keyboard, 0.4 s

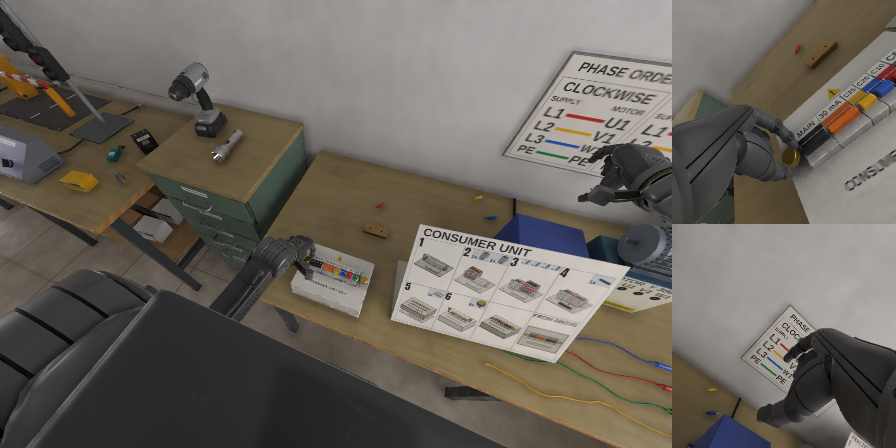R 452 314 318, 17 89 43, 33 -46 82, 42, tips 13 2 104, 13 77 105, 5 37 63, -8 34 56, -18 33 50. L -87 649 330, 0 100 0, -36 0 -93, 3, tips 0 -27 105, 24 -48 105, 6 -38 58, -8 -34 53, -18 -34 47. Base. Head 22 55. Camera 1506, 0 82 57, 100 0 0

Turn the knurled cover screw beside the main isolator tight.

R> d1 s1 x1 L> z12 thumb 15 6 0 index -15 -7 0
